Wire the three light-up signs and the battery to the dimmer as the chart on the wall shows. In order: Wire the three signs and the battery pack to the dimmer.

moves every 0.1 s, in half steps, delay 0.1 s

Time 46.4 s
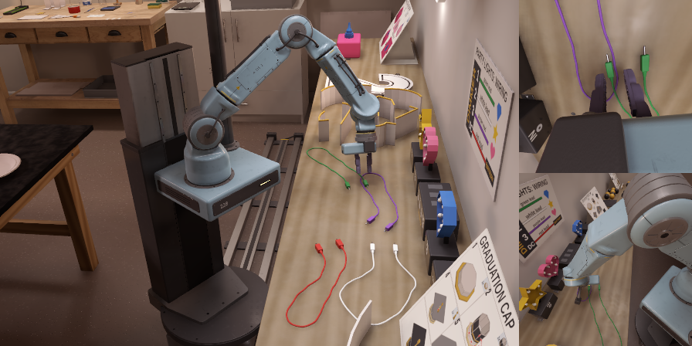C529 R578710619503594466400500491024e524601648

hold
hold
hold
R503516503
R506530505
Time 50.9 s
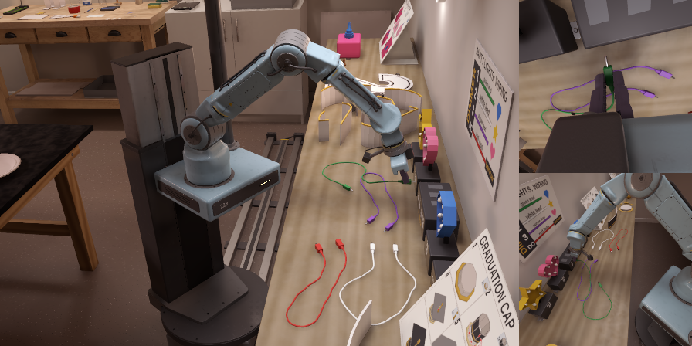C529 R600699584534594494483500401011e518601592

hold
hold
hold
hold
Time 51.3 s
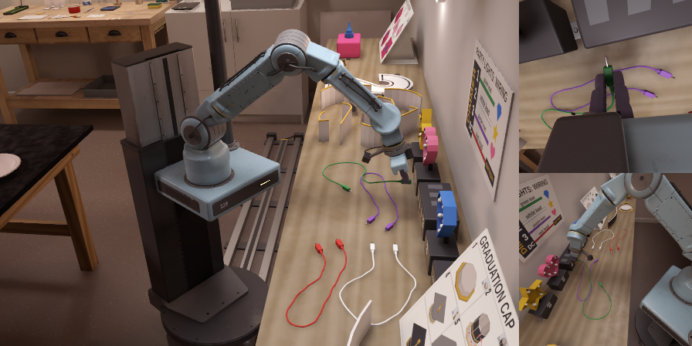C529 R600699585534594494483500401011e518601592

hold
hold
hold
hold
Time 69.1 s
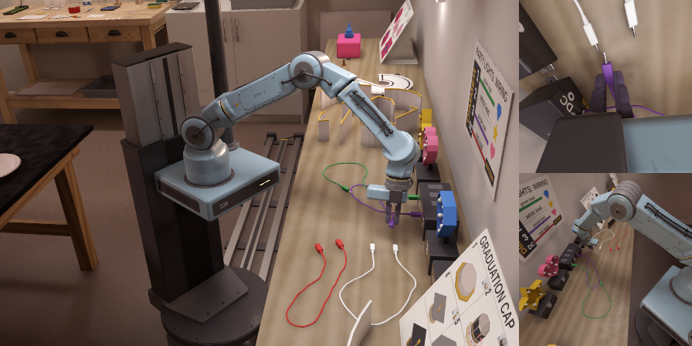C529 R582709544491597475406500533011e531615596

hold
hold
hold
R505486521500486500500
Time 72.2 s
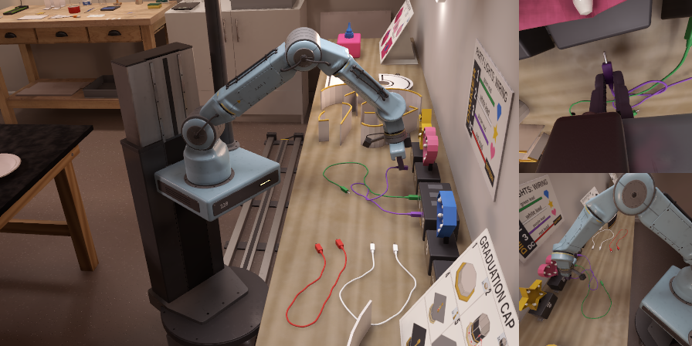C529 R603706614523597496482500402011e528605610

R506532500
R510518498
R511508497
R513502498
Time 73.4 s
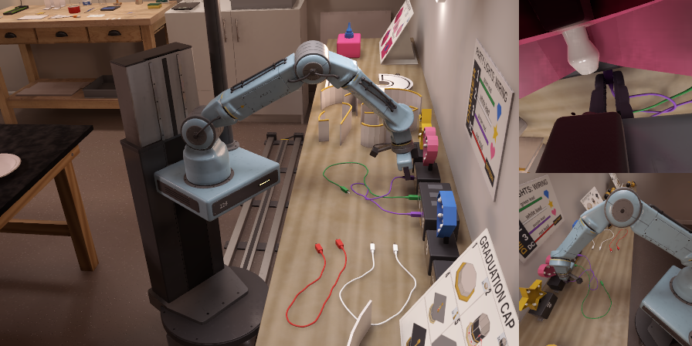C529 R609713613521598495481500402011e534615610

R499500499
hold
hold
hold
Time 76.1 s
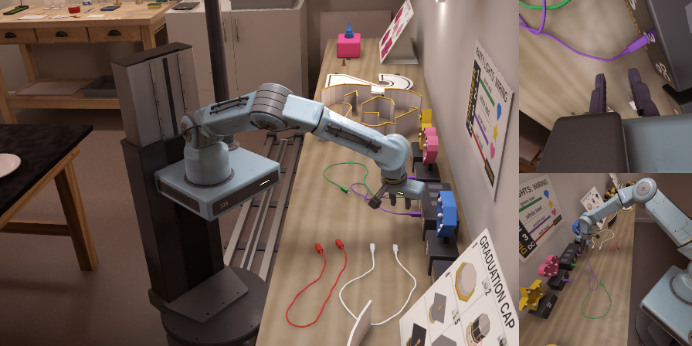C529 R586705558515595528587500451030e504623553

R467510403504448498500
R470514409504460498500
R475518422501476499500
R484518450500488500500
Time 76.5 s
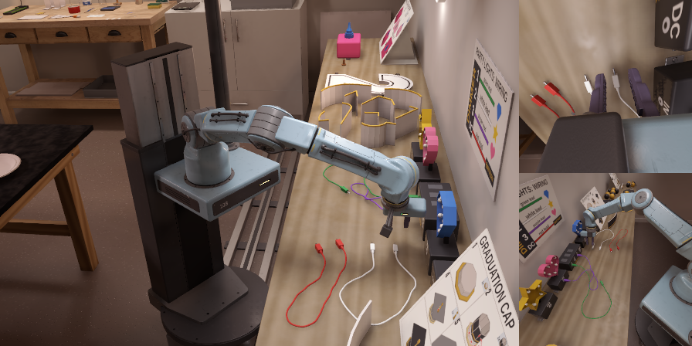C529 R579708537506594534598500482030e502635547

R492514473
R498508490
hold
hold
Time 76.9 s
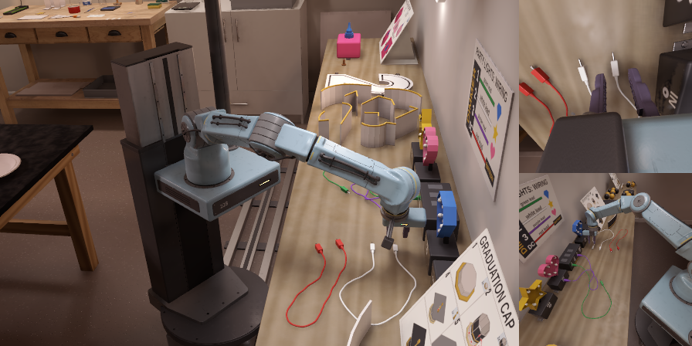C529 R577710532505594534599500485030e503639545

hold
hold
R499518499
R497536497500502500500
R497544497
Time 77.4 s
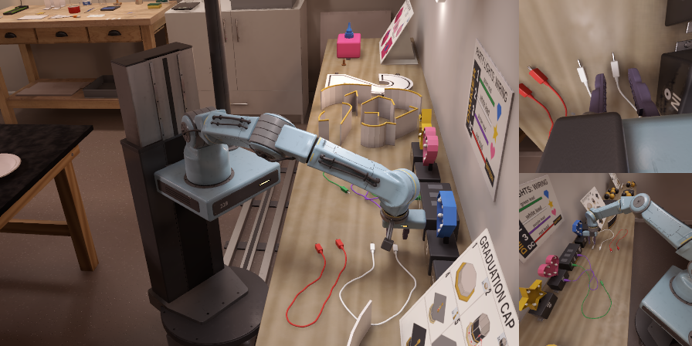C529 R577713532505594534599500485030e503640545

R499540499
R500532500
R501520499
R500508500
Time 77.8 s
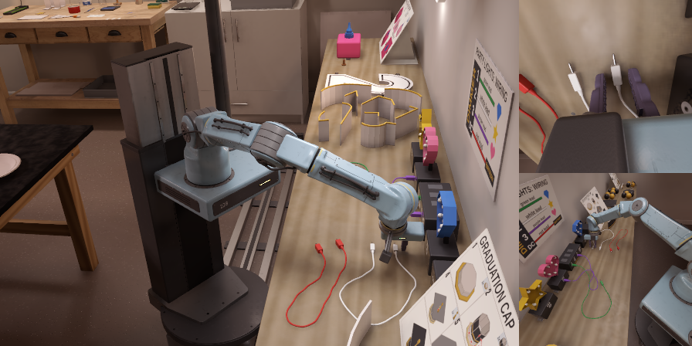C529 R577721531505594534599500484030e503645544

R500504500
R500502500
R500500500500500500470
hold
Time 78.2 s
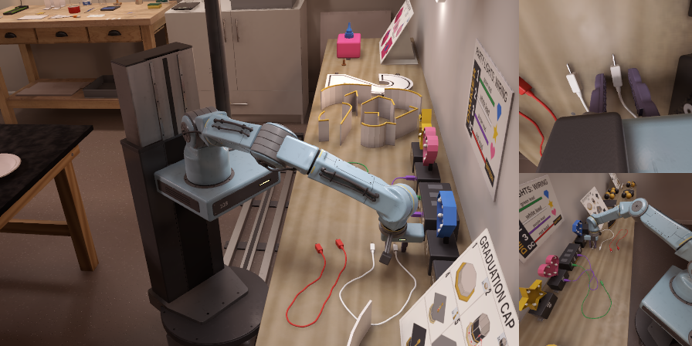C529 R577722531505594534599500484030e504646544

hold
hold
hold
hold
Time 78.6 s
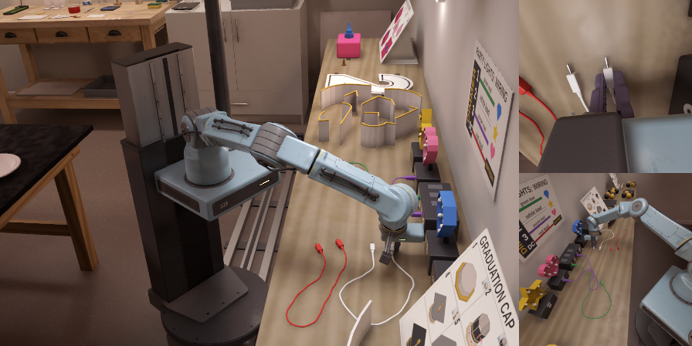C529 R577721531505594534599500484011e504646544

hold
hold
R501484499
R500462497
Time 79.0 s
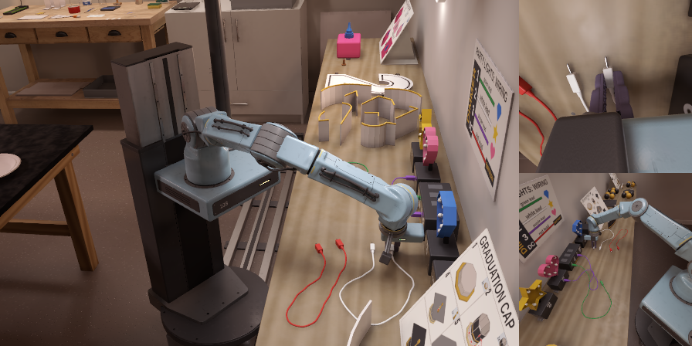C529 R577721531505594534599500484011e504646544

R500438497
R500424500500504500500e486458506
R509430522500526500500
R516450548500552500500
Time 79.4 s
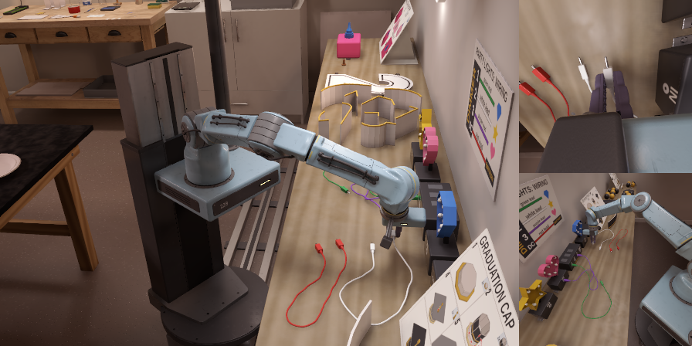C529 R577707531507594533598500481011e502639545

R523466563500566500500e484418526
R525478567500572500500e505406551
R526488568500576500500e522402573
R525492564499578501500e527414580
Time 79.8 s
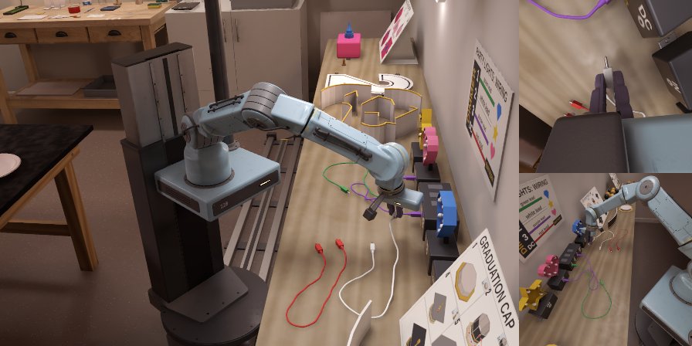C529 R582701545522594526577500436011e499622551

R525492561499578501500e528430578
R526494563500578500500e532442582
R529496563500576500500
R532498565499574501500
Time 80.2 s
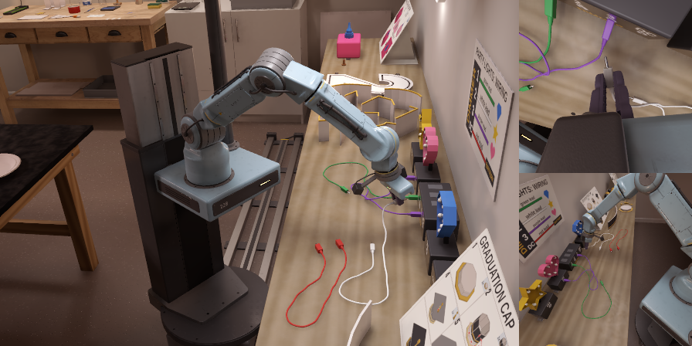C529 R588700559533594510529500404011e505606568

R535500563499564501500
R539502558500550500500
R534504540500532500500
R526506522
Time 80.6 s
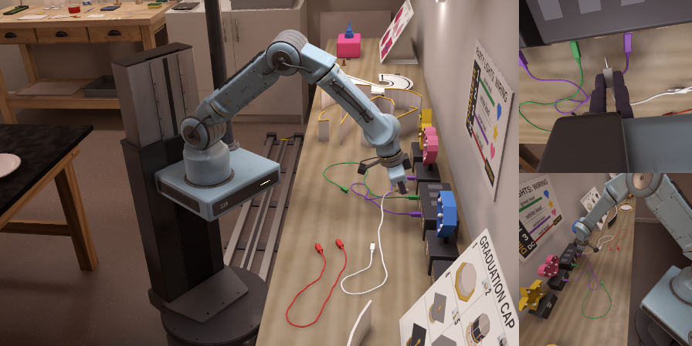C529 R595700572534594496488500401011e516600589

R516504509500504500500
hold
hold
R500500500
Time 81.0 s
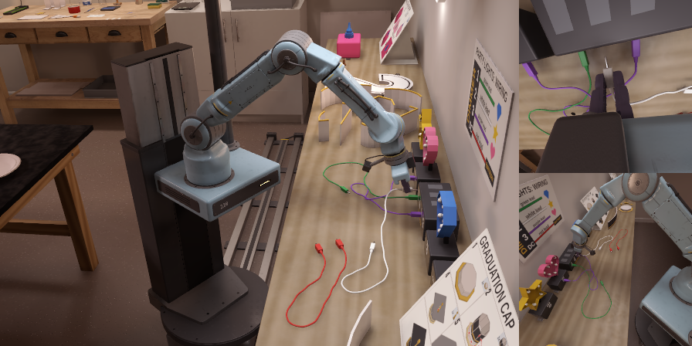C529 R598700574534594494484500401011e519602594

hold
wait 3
R500516500
R499532499500502503500
R499546499
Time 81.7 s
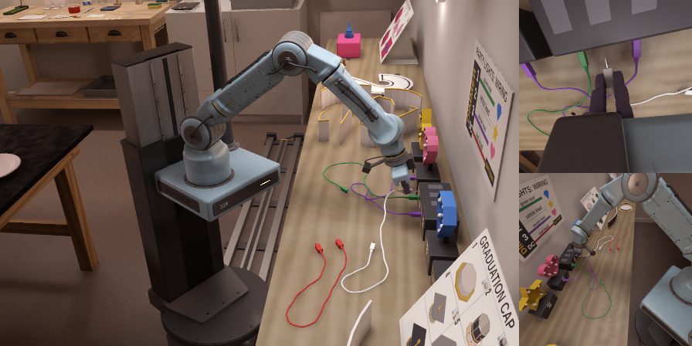C529 R598703574534594494484500401011e520602594

R500548500
R503542500500502500500
R506530500
R507516498
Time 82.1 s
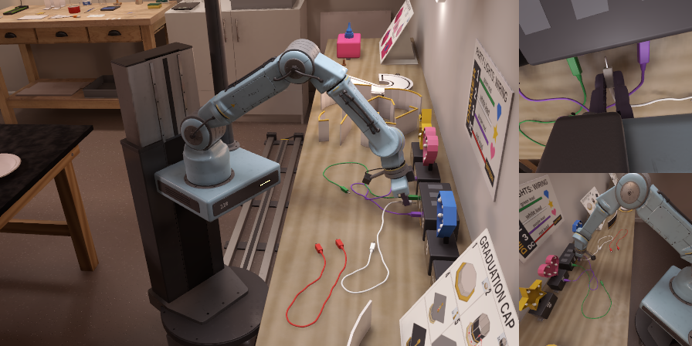C529 R599712573533594494482500402011e524608593

R510508495
R514502497
R516500498
R517500497
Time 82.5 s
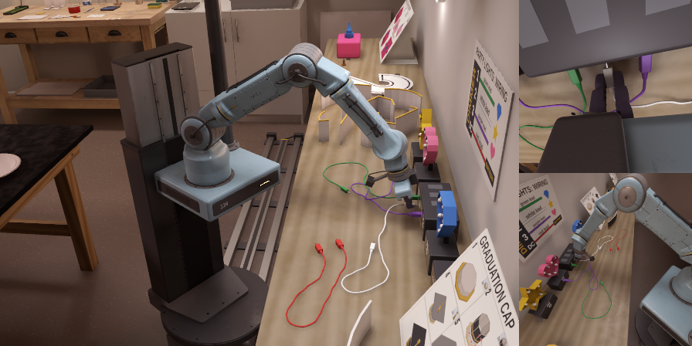C529 R601713573533594494482500402011e526610592

R520500497
R523500496
R524500495
hold
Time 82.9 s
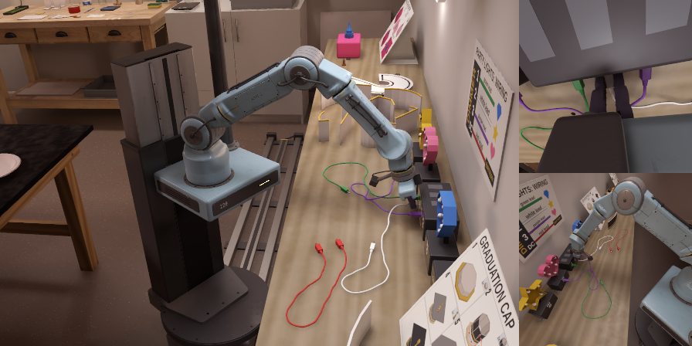C529 R603713572532595494482500402011e527613593

hold
R508500497
R500500500
hold
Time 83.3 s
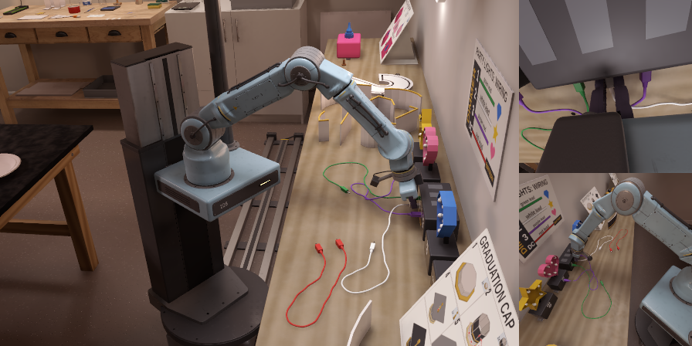C529 R604713572532595494482500402011e528613593

R497498500
hold
hold
R500500500
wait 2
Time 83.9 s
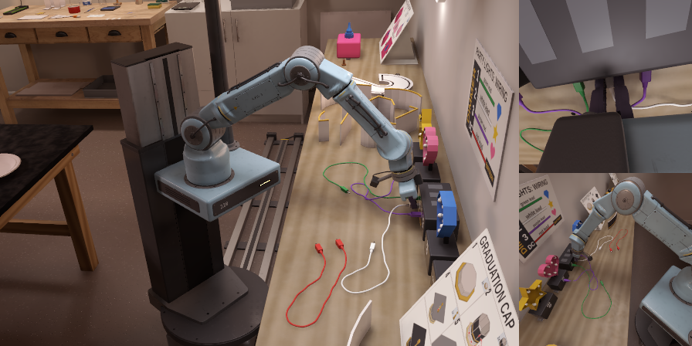C529 R604713572533594494482500402011e527612592

hold
R500500500500500500513
hold
hold
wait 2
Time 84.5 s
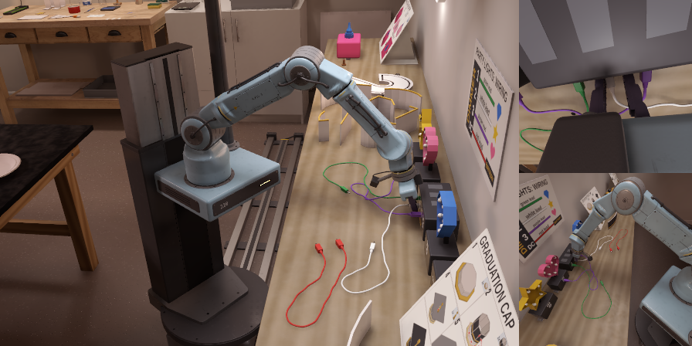C529 R604713572533594494482500402024e527612592

hold
R494478503
R486458503500496500500
R463456496500474500500
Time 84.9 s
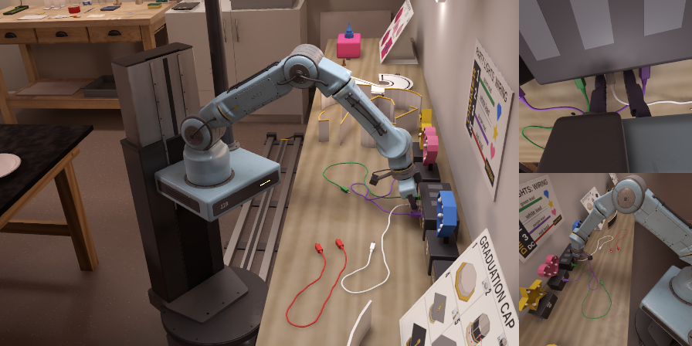C529 R603710573533594494483500402024e526611593

R441472481500452500503
R428484468501436499500
R428490466501428499500
R428494463501424499500
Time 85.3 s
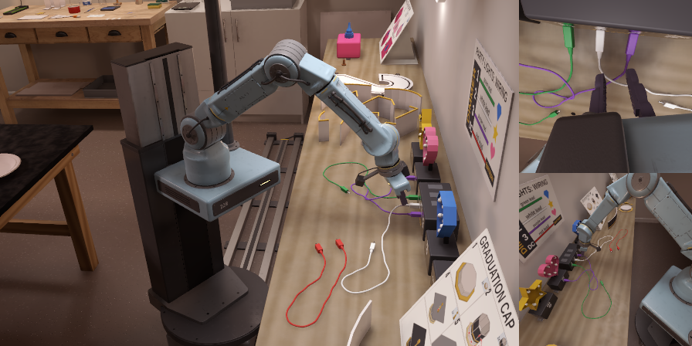C529 R590705568533594506520500402027e514605581

R431498463503424500500
R435500464501424501500
R435502464500424500500
R435502464501426499500
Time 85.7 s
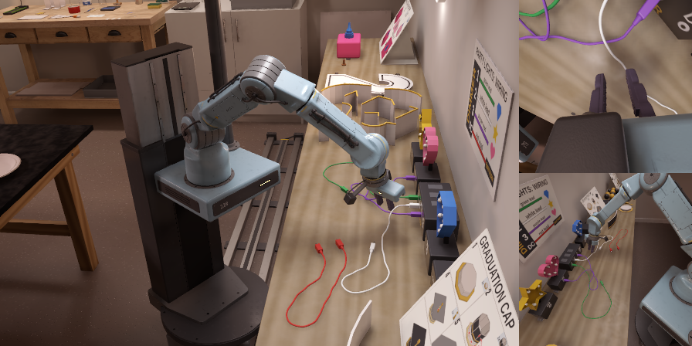C529 R576704560524594523569500428027e499608561

R435504461501424499500
R434506460501424499500
R431508460501426501500
R426510453501426501500
